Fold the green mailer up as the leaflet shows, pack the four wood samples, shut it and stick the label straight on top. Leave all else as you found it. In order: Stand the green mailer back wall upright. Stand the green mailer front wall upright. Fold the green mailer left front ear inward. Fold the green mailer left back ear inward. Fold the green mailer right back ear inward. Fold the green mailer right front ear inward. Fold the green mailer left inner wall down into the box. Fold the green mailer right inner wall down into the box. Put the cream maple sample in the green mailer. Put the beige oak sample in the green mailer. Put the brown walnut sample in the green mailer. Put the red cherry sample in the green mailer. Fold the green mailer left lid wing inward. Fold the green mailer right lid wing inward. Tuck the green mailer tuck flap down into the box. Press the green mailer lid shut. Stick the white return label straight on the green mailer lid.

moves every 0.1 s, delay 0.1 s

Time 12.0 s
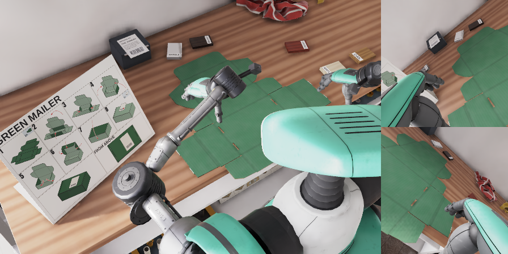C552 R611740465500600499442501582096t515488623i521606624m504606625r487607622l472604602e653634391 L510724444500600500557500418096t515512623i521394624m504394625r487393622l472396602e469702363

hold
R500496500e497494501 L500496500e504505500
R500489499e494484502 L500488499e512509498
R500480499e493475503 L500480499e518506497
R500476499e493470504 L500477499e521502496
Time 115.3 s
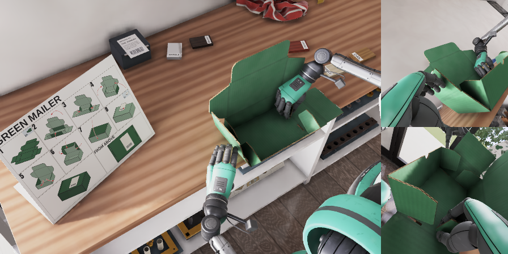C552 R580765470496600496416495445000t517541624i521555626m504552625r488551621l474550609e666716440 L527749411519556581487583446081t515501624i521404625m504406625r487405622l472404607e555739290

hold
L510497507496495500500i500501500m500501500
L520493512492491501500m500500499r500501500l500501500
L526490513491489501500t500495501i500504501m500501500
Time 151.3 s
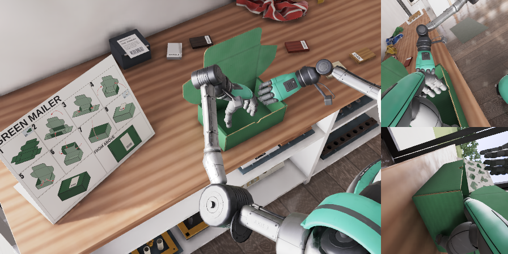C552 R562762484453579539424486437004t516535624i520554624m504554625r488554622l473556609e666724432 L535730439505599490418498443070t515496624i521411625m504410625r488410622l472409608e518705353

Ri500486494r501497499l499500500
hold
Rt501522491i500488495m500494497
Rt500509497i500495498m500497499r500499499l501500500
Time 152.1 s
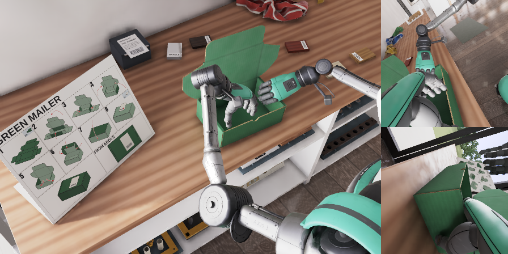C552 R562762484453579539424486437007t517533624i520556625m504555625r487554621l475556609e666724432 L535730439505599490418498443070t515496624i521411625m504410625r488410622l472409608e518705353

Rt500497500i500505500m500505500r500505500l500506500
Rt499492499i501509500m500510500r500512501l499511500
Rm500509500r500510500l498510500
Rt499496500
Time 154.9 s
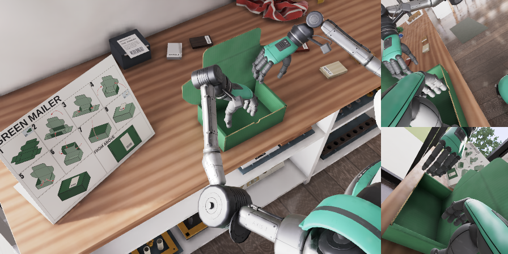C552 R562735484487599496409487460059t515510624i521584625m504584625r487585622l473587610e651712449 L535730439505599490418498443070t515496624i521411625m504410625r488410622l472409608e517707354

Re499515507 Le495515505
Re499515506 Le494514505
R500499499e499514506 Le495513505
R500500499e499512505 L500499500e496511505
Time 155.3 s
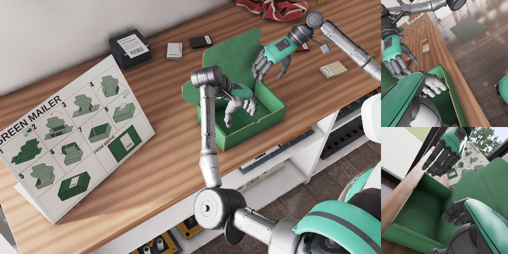C552 R562735484487599496409487460059t515510624i521584625m504584625r487585622l473587610e650718451 L535730439505599490418499443070t515496624i521411625m504410625r488410622l472409608e514713356

R500500500e499509504 L501500500e497509504
R501500500e499505502
hold
hold
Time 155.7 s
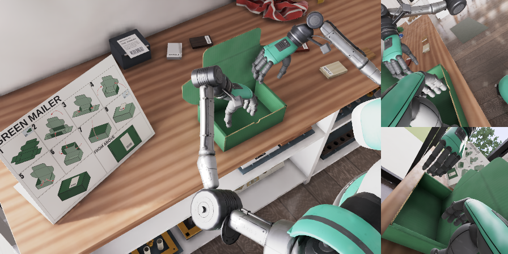C552 R562736484487599496409487460059t515510624i521584625m504584625r487585622l473587610e650722453 L535730439505599490418498442070t515496624i521411625m504410625r488410622l472409608e513717357

hold
hold
hold
R526502506499515499500t500496500i500504500m500504500r500503500l500504499
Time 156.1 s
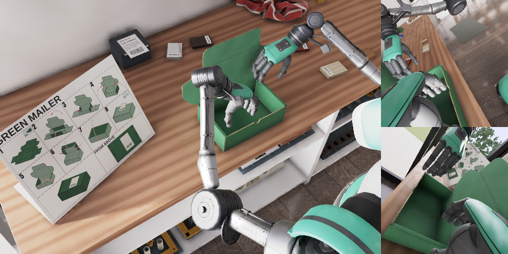C552 R562736484487599496410487460059t515510624i521584625m504584625r487585622l473587610e650722453 L535730439505599490418498443070t515496624i521411625m504410625r488410622l472409608e513717357

R553504512498529498500t500490500i500510500m500509500r500509500l500508497
R565504516498535497500m500509500r500509500
R563504519498535497500i500506500l500505498
R558504523499534497500l500501500e552488477
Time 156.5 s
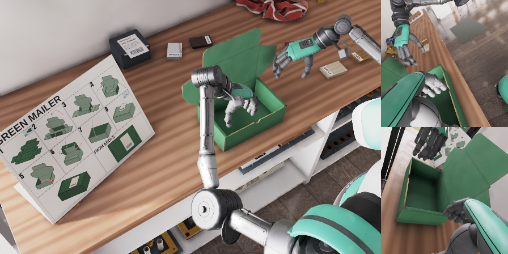C552 R583737490489599499401489499077t515501624i521593625m504593625r487594622l473594607e670722448 L535730439505599490418498443070t515496624i521411625m504410625r488410622l472409608e513717357

R554505526498534496500e539493477
R552506532498535496500l499500500
R551505537498535496500
R550505541498535496500
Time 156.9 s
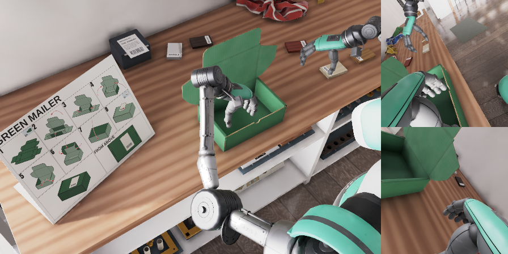C552 R606739502493600501413494548080t515500624i521594625m504594625r487595622l473594607e688719438 L535730439505599490418499443070t515496624i521411625m504410625r488410622l472409608e513717357

R548506544498536496500l500502499 L500500500
R545506547498536496500
R540505547499533497500
R525504531500521498500
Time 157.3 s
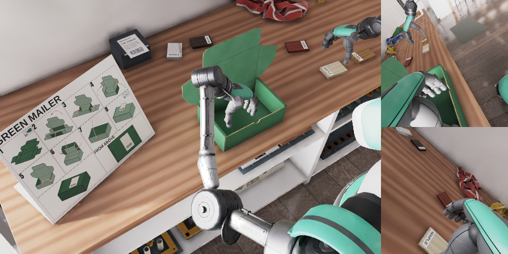C552 R626741521498600500448499585080t515500624i521594625m504594625r487595622l473593608e691717437 L535730439505599490418498443070t515496624i521411625m504410625r488410622l472409608e513717357

hold
hold
hold
hold
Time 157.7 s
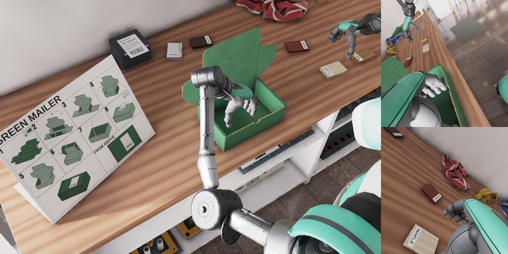C552 R630741527499600501459499591080t515500624i521594625m504594625r487595622l473593608e690715439 L535730439505599490418498443070t515496624i521411625m504410625r488410622l472409608e513717357

hold
R500518500
R500535500499500500500
R499542500
R499537500
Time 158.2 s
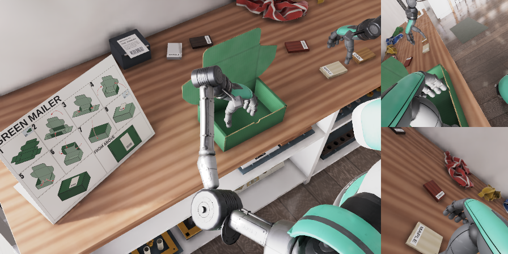C552 R630749527500600500459500591080t515500624i521594625m504594625r487595622l473593608e689717438 L535730439505599490418498443070t515496624i521411625m504410625r488410622l472409608e513717357

R500530499
R501522499
R500518500
R500517500
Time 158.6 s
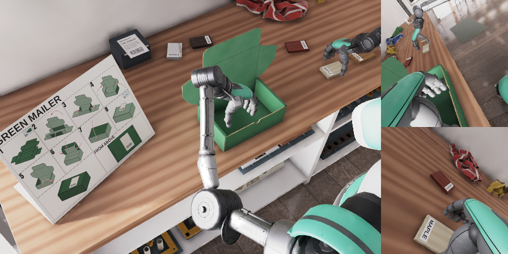C552 R630762526500600499459500591080t515500624i521594625m504594625r487595622l473593608e688722436 L535730439505599490418498443070t515496624i521411625m504410625r488410622l472409608e513717357

R500511500
hold
hold
Rt500504500i500496500m500497500r500497500l499496501
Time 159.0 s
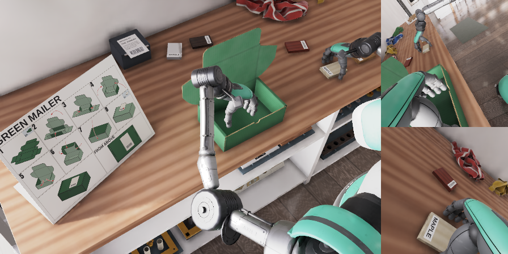C552 R630766527499600500459499591079t515500624i521594625m504594625r487595622l473593608e688724435 L535730439505599490418498443070t515496624i521411625m504410625r488410622l472409608e513717357

Rt500509500i500490500m500491500r500492500l499491501
Rt500513500i500487500m500487500r500488500l499488501
Rt500514500i500487500r500488500
Rt500514500i500494500m500489500r500490500l500498499
